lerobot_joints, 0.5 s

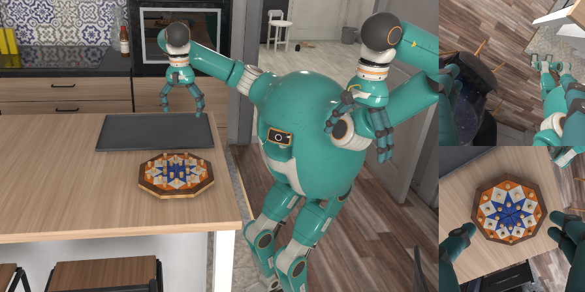R joints 133 63 -69 97 119 -105 -60, 454 -122 217, -3 4 -100, -63 77 5, 95, tips 0 -56 146, 12 56 147, -12 55 147. L joints 46 141 -2 89 140 -109 100, 336 425 321, 0 0 -100, 0 -100 0, 126, tips 0 75 145, 12 -74 147, -12 -74 147. Torso joints 397. Base. Camera 1018 845 702, -52 -70 -48, -81 58 3
{"right_j1.pos": 132.5, "right_j2.pos": 63.0, "right_j3.pos": -68.8, "right_j4.pos": 96.8, "right_j5.pos": 118.7, "right_j6.pos": -105.5, "right_j7.pos": -59.6, "right_grip.pos": 75, "right_thumb_x.pos": 0.0, "right_thumb_y.pos": -56.2, "right_thumb_z.pos": 145.9, "right_index_x.pos": 11.5, "right_index_y.pos": 55.5, "right_index_z.pos": 146.5, "right_middle_x.pos": -11.5, "right_middle_y.pos": 55.4, "right_middle_z.pos": 147.0, "left_j1.pos": 46.3, "left_j2.pos": 141.1, "left_j3.pos": -2.4, "left_j4.pos": 88.5, "left_j5.pos": 139.5, "left_j6.pos": -109.2, "left_j7.pos": 100.2, "left_grip.pos": 100, "left_thumb_x.pos": 0.0, "left_thumb_y.pos": 75.1, "left_thumb_z.pos": 145.4, "left_index_x.pos": 11.5, "left_index_y.pos": -74.0, "left_index_z.pos": 146.5, "left_middle_x.pos": -11.5, "left_middle_y.pos": -74.1, "left_middle_z.pos": 146.5, "t1.pos": 396.6, "forward.pos": 0.0, "left.pos": 0.0, "turn_left.pos": 0.0}

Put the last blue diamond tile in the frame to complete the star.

{"done": true}
